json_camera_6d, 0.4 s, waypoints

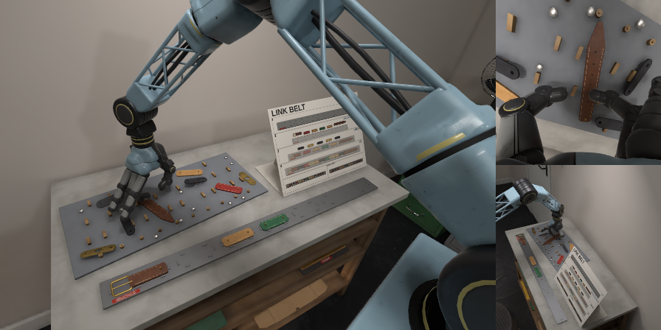R -294 88 853, -1 84 54, -57 44 -70, 35, tips 0 -30 158, 30 125 157, 0 28 160, -30 123 159. Camera 633, 6 -80 -59
{"arm": {"position": [-0.294, 0.088, 0.853], "rotation": [0.824, 0.314, -0.472, -0.567, 0.439, -0.697], "gripper": 0.035, "thumb": [0.000, -0.030, 0.158], "index": [0.030, 0.125, 0.157], "middle": [0.000, 0.028, 0.160], "ring": [-0.030, 0.123, 0.159]}}

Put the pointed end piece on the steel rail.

{"arm": {"position": [-0.298, 0.104, 0.832], "rotation": [0.801, 0.384, -0.460, -0.594, 0.406, -0.695], "gripper": 0.035, "thumb": [0.000, -0.031, 0.158], "index": [0.030, 0.124, 0.157], "middle": [0.000, 0.028, 0.160], "ring": [-0.030, 0.125, 0.156]}}
